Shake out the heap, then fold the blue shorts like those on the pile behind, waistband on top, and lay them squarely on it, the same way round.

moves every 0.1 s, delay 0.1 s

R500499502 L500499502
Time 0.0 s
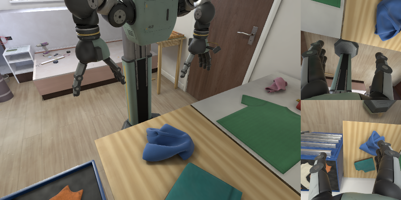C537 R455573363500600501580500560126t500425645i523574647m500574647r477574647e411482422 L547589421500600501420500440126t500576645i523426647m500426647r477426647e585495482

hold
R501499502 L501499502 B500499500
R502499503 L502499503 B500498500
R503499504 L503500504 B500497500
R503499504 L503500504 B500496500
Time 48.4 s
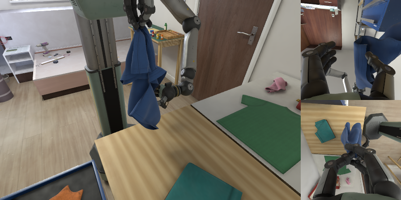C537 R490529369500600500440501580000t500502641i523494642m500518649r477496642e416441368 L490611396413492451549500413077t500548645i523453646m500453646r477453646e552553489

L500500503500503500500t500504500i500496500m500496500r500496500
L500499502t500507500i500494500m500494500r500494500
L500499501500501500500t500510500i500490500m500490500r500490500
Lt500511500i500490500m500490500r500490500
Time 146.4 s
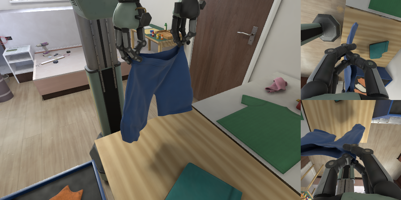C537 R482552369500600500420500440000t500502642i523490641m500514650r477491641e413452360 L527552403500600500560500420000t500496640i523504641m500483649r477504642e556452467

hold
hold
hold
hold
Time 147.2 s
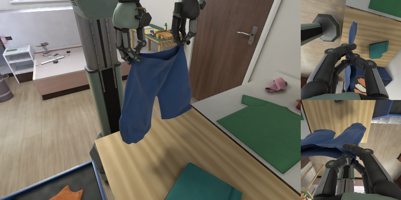C537 R482552369500600500420500440000t500502642i523490641m500514650r477491641e413452360 L527552403500600500560500420000t500496640i523504641m500483649r477504642e556452467

hold
hold
hold
hold
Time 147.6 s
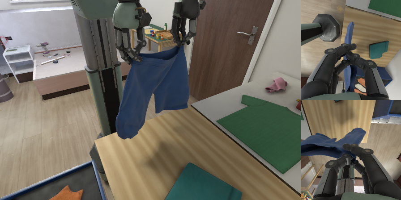C537 R482552369500600500420500440000t500502642i523490641m500514650r477491641e413452360 L527552403500600500560500420000t500496640i523504641m500483649r477504642e556452467

hold
hold
hold
hold
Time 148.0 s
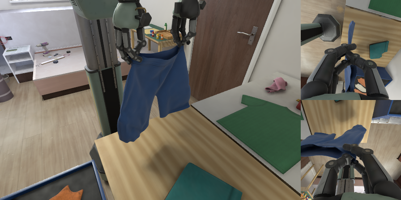C537 R482552369500600500420500440000t500502642i523490641m500514650r477491641e413452360 L527552403500600500560500420000t500496640i523504641m500483649r477504642e556452467

hold
hold
hold
hold
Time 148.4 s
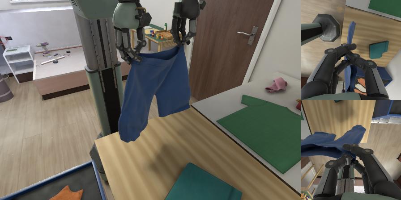C537 R482552369500600500420500440000t500502642i523490641m500514650r477491641e413452360 L527552403500600500560500420000t500496640i523504641m500483649r477504642e556452467

hold
hold
hold
hold
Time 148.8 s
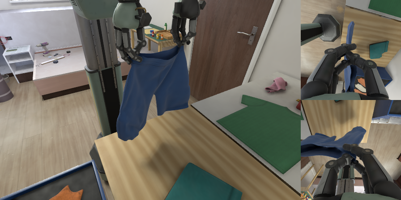C537 R482552369500600500420500440000t500502642i523490641m500514650r477491641e413452360 L527552403500600500560500420000t500496640i523504641m500483649r477504642e556452467

hold
hold
hold
hold
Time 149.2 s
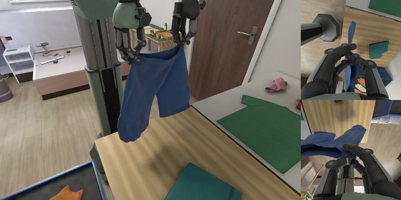C537 R482552369500600500420500440000t500502642i523490641m500514650r477491641e413452360 L527552403500600500560500420000t500496640i523504641m500483649r477504642e556452467

hold
hold
hold
hold
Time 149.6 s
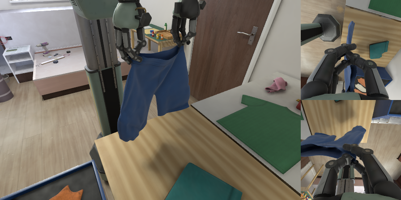C537 R482552369500600500420500440000t500502642i523490641m500514650r477491641e413452360 L527552403500600500560500420000t500496640i523504641m500483649r477504642e556452467

hold
hold
hold
hold
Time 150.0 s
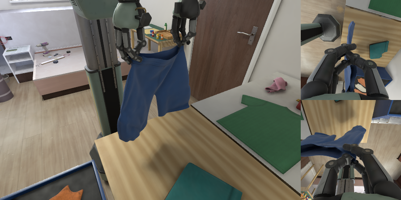C537 R482552369500600500420500440000t500502642i523490641m500514650r477491641e413452360 L527552403500600500560500420000t500496640i523504641m500483649r477504642e556452467

hold
hold
hold
hold
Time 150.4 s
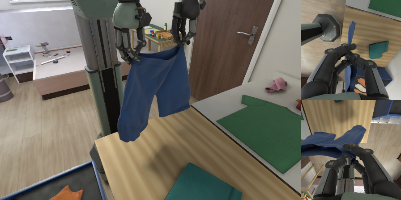C537 R482552369500600500420500440000t500502642i523490641m500514650r477491641e413452360 L527552403500600500560500420000t500496640i523504641m500483649r477504642e556452467

hold
hold
hold
hold
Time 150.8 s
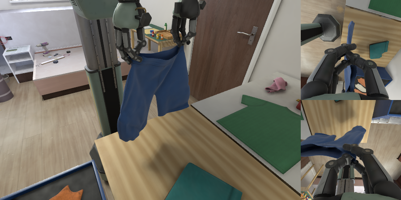C537 R482552369500600500420500440000t500502642i523490641m500514650r477491641e413452360 L527552403500600500560500420000t500496640i523504641m500483649r477504642e556452467

hold
R501499497499500500500 L501499497
R504498492498500499500 L504498492498501499500
R507498487497501498500 L508498486497501498500
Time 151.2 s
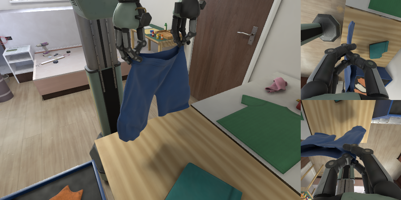C537 R483552368500600499420500440000t500502642i523490641m500514650r477491641e414452360 L527552402500600500560500420000t500496640i523504641m500483649r477504642e555452467

R509498484496501498500 L511498482496501498500
R511497481495501498500 L512498479495501497500
R512497479495502497500 L513497477495501497500
R512498478495502497500 L514497476495502497500
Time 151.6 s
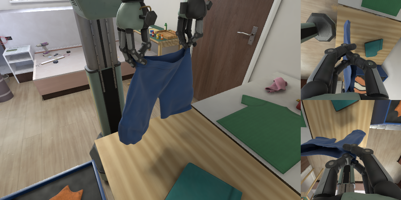C537 R487552361503600494419499441000t500502642i523490641m500514650r477491641e416452361 L532552394503600494559493419000t500496640i523504641m500483649r477504642e554453465

R512498478494501497500 L514498477495502497500
R513498478494501496500 L515498476494501497500e494501491
R513498479495502497500 L515498477494501497500
R513498478495502497500 L514498477494501496500
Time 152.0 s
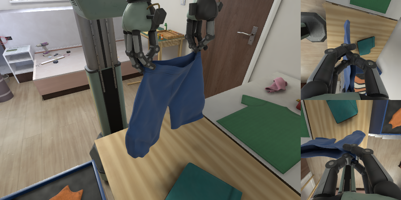C537 R493551351508599486418499443000t500502642i523490641m500514650r477491641e418453361 L539551383507599487556485419000t500496640i523504641m500483649r477504642e553454461

R513499479494501497500 L514499476494501496500
R512499479494501497500 L515499476495502497500
R513498478494501497500 L515499476495502497500
R513498478495501496500 L515498476494501497500
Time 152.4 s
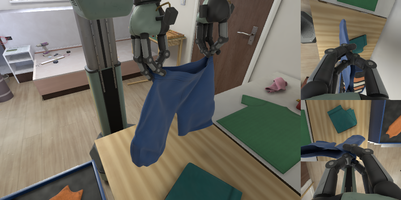C537 R499551341511597479416498445000t500502642i523490641m500515650r477491641e422454361 L546551372512597479553476419000t500496640i523504641m500483649r477504642e551455457

R513499478495502496500 L515499476494501497500
R514500476495502497500 L516500474495501497500
R516500475495501497500 L518500471495501497500
R518500473495501497500 L519500469495501497500
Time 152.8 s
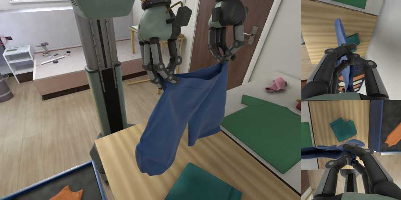C537 R506551330515595472415498447000t500503642i523490641m500515650r477491641e426457361 L553551361515595472551468420000t500496640i523504641m500483649r477504642e549459453

R517501471495501497500 L520500469495501496500
R517501472495501497500 L519501469495501496500
R516501473495502496500 L519501470495501497500
R516501476495501496500 L517502473496502497500
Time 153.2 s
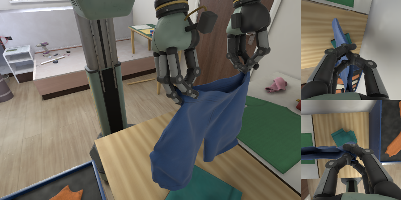C537 R514552317519592465414498449000t500503642i523490641m500515651r477491641e432461362 L563552346519592465548460422000t500496640i523504641m500483649r477504642e544465445

R514502477495501497500e517521501 L516502475495502497500
R512502480495501497500 L514502477495501497500e487527482
R510503484495502497500 L512503482495501496500e490528484
R508503489495502497500 L509505488495501496500
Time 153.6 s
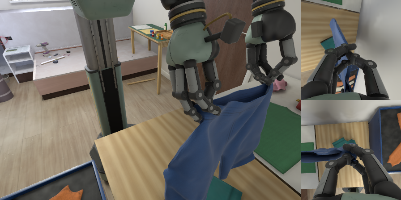C537 R521554306522589459413499450000t500503642i523490641m500515651r477491641e438468363 L570553334522589459544454423000t500496640i523504641m500483649r477504642e539473437

R504504494496501497500 L506505494495501497500
R500505500497501497500 L501505500
R496507506 L497507506498500499500
R493512512e496511494 L493512513
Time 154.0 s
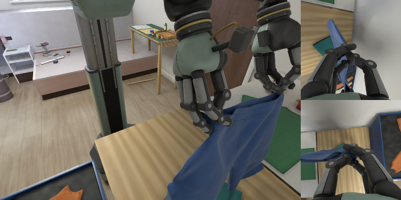C537 R524556302525585454412500452000t500503641i523490641m500515651r477491641e439471363 L574556329525585454541448425000t500496640i523504641m500483649r477504642e539478436

R491516517e491512492 L491515519
R488520522e491511492 L489518522
R487521525 L487521525
R486523527 L486523527
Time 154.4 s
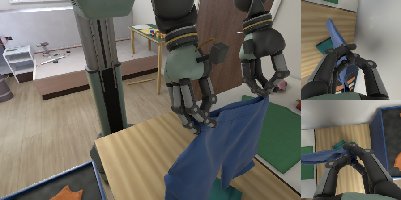C537 R521563308525585454412500452000t500503641i523490641m500515651r477491641e434474359 L570563336525585453541447426000t500496640i523504641m500483649r477504642e547477442

R486523528 L485523528
R486523527 L486522527
R487522524499500500500 L487522525
R488521522 L488521523
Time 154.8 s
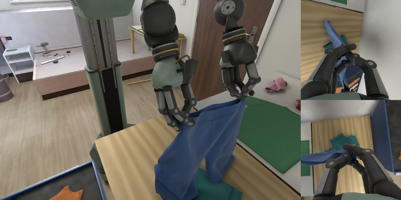C537 R515573320525585453412500453000t500503641i523490641m500515651r477491641e430476356 L564573347525585453541447426000t500496640i523504641m500483649r477504642e554479449

R488521522 L488521522499501499500e507507506
R488520522499500500500 L489520522e506505506
R488520522 L488520522499500500500e506508506
R488521522499500499500 L488520523
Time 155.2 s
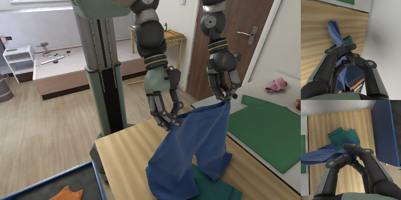C537 R510583329526584452412500453000t500503641i523490641m500515651r477491641e429480355 L559583356526584452540446426000t500496640i523504641m500483649r477504642e558481453

R488520522 L488521523499500499500
R488521523499500499500 L488522523e509521509
R488521522498500500500 L488521522499500499500e510525510
R488521522e500523498 L488520522e506520508
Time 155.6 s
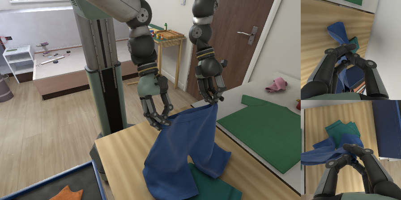C537 R504592338527583451412501453000t500503641i523490641m500515651r477491641e430485355 L553592366527583451540445427000t500496640i523504641m500483649r477504642e561487457

R489521522499500499500e497526497 L488520522498500500500e504513506
R487522522499500499500e501522500 L488521523e505515508
R488520521 L488520522499500499500e507523511
R489519521499500500500 L488520521499500499500e506525511
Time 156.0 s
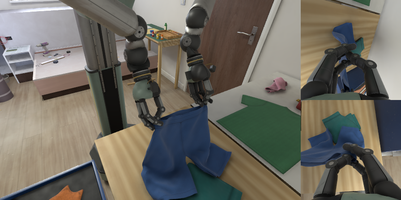C537 R500602348527582450412500453000t500503641i523490641m500515651r477491641e430494354 L548602375527582450540443428000t500496640i523504641m500483649r477504642e564494461

R489519521498500499500 L489519521498500499500e502518507
R489518521 L489518521
R489518520498500499500 L489518521498500499500e502518509
R489518520498500499500e502524504 L489518520498500499500e504524514
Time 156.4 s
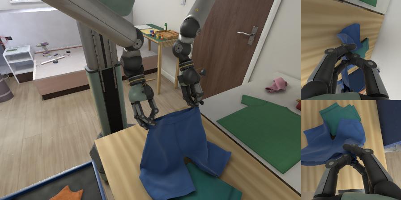C537 R495610356528581448412500452000t500503641i523490641m500515651r477491641e432501356 L544610384528581449539441429000t500496640i523504641m500483649r477504642e566502465

R489517520498500499500e496529503 L489518520498500499500e502522512
R489517519497500499500e498528505 L489518520497500499500e501520511
R489517519497500499500 L489517519497501499500e501521514
R490517519497500498500 L490518519497501498500e500523514
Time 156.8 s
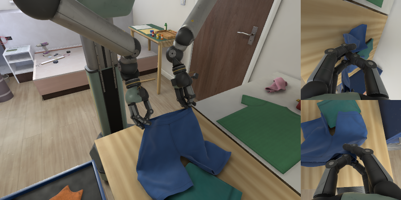C537 R490618364529579446412500452000t500503641i523490641m500515651r477491641e432512358 L539618393529579446538438431000t500496640i523504641m500483649r477504642e567511471

R490516519 L490517519497500498500e499520511
R489516519498500499500 L489517519497500499500e498519510
R489516518497500499500 L489516518497500499500e497518508
R490515518497500498500 L489516518498500499500e496517505
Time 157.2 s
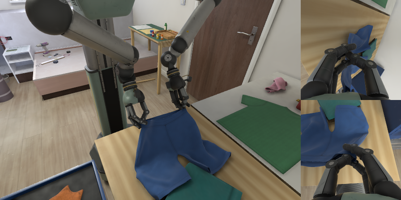C537 R486626372531576443412500452000t500503641i523490641m500515651r477491641e434522361 L535626401531576443536435433000t500496640i523504641m500483649r477504642e567520476

R490515518497500498500 L489516518498500499500e495515502
R490514516497500499500 L490514517497500499500e494516501
R492511514 L492512514497500498500e494515502
R494509512499500499500 L494510512e494514502
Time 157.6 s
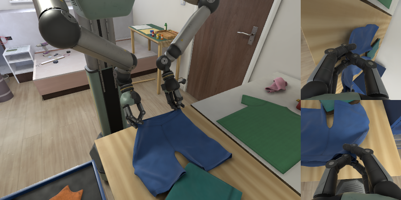C537 R482633379532573440412500452000t500503641i523490641m500515651r477491641e434533366 L531633408532574441535432435000t500496640i523504641m500483649r477504642e565527478

R495505508499500499500 L496506508e496509501
R496503505 L497503504499500500500e498505501
Le499502500
hold
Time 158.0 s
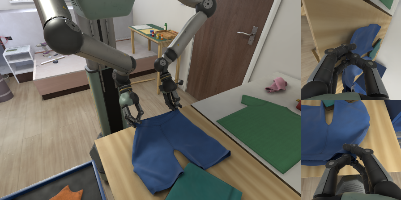C537 R480636383533572439412500452000t500503641i523490641m500515651r477491641e434537369 L529636412533572439535431437000t500496640i523504641m500483649r477504642e564531479

hold
hold
R498500503499500500500 L497501503499500499500e498504501
R496503506498500499500 L496503506e496508502
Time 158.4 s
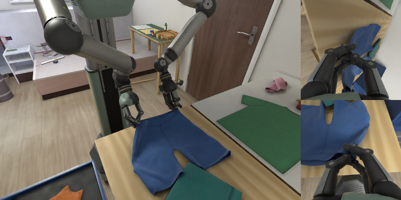C537 R480636383533572439412500452000t500503641i523490641m500515651r477491641e434537369 L529636412533572439535431437000t500496640i523504641m500483649r477504642e564531478

R494506509498500499500e494513506 L495507510498500499500e495512503
R493507511498500499500e490516506 L494509512497500499500e492517504
R493507511497500498500e492516507 L492510513497500498500e491519505
R493508512497500498500 L492509512e490519506
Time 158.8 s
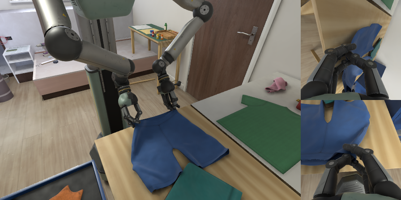C537 R478639387534570437412500452000t500503641i523490641m500515651r477491641e431543372 L527640416534570437534428439000t500496640i523504641m500483649r477504642e561536479

R493508512497500499500 L493510512497500498500t500490494e490520508
R494508512498500499500 L493509512e489520510
R493508512498500498500 L493510513497500499500e489520512
R494507512497499498500 L494509512497500498500e488520513
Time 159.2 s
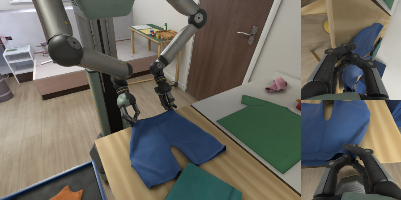C537 R476643391535567434412500453000t500503641i523490641m500515651r477491641e429550376 L524644421535567435532426441000t500496640i523504641m500483650r477504642e557545483

R494506510 L494508510498500498500e490516511
R495504507499500499500 L496505507498500499500e493511509
L497502503
hold
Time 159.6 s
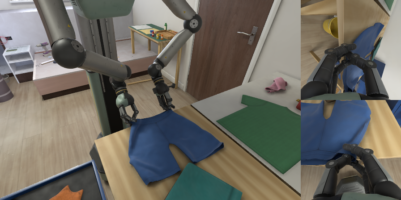C537 R474645395537564433412500452000t500503641i523490641m500515651r477491641e428553380 L522647424536564433531423443000t500496640i523504641m500482650r477504642e552551487

hold
hold
R499500501 Lm500522491
Rt500504496i500508502m500483492r500507502 L499499501t500499498i500494502m500516493r500494502
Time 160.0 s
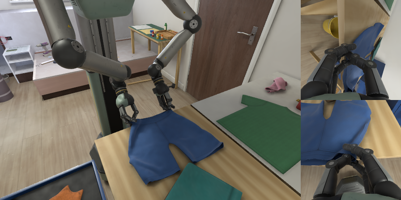C537 R474645395537564433412500452000t500503641i523490641m500515651r477491641e428554380 L522647424536564432531423444000t500496640i523504641m500482650r477504642e552552488

Rt500487502i500518504m500498496r500515504 Lt500515503i500483504m500504496r500483504
Rt500480503i500530505m500509497r500527505 Lt500525505i500481504m500496497r500481504
Rt500473504m500508496 Lt500526506i500483503m500494498r500483503
Rt500479503i500516502r500516502 Lt500521504i500487502m500493500r500487502
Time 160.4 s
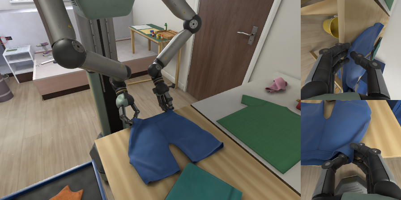C537 R474645395537564433412500452009t500491643i523511646m500518648r477510645e429554380 L522647424536564432531423444011t500511643i523488645m500482647r477488645e552552488

Rt500488501m500503499r500509500 Lt500510501
Rt500496500i500503500r500505500 Lt500504500m500499500r500494500
Rr500502500 Lr500495500
hold
